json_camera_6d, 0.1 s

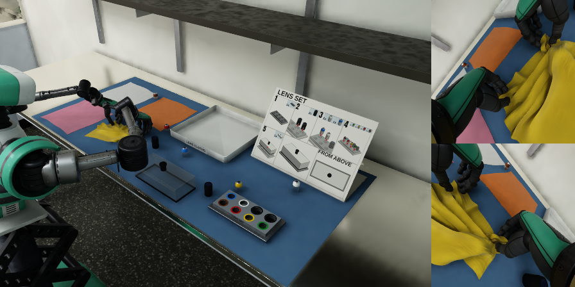R -345 -48 1675, 0 83 56, 34 -53 78, 17, tips 15 28 125, 21 59 126, 4 61 126, -12 63 122, -27 64 110. L -476 -101 1760, 1 82 57, -88 28 -39, 12, tips 15 -34 125, 21 -60 126, 4 -61 125, -13 -62 122, -28 -63 110. Base. Camera 906, 0 -83 -55
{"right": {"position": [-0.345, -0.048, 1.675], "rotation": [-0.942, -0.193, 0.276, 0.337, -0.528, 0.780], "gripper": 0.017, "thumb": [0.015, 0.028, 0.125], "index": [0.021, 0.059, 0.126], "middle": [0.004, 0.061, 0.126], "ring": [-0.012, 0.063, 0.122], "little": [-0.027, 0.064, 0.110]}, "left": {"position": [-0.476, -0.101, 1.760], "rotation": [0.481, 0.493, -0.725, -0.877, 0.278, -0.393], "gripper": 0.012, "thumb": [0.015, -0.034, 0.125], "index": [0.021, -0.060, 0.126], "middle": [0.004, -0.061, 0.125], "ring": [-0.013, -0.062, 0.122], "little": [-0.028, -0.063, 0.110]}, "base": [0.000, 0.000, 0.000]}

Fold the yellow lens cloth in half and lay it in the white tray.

{"right": {"position": [-0.345, -0.047, 1.676], "rotation": [-0.941, -0.193, 0.276, 0.337, -0.529, 0.779], "gripper": 0.005, "thumb": [0.015, 0.033, 0.125], "index": [0.021, 0.051, 0.125], "middle": [0.004, 0.055, 0.125], "ring": [-0.012, 0.058, 0.122], "little": [-0.027, 0.058, 0.110]}, "left": {"position": [-0.475, -0.101, 1.761], "rotation": [0.481, 0.493, -0.725, -0.877, 0.277, -0.393], "gripper": 0.002, "thumb": [0.015, -0.039, 0.125], "index": [0.021, -0.053, 0.126], "middle": [0.004, -0.056, 0.125], "ring": [-0.013, -0.057, 0.122], "little": [-0.028, -0.057, 0.110]}, "base": [0.000, 0.000, 0.000]}
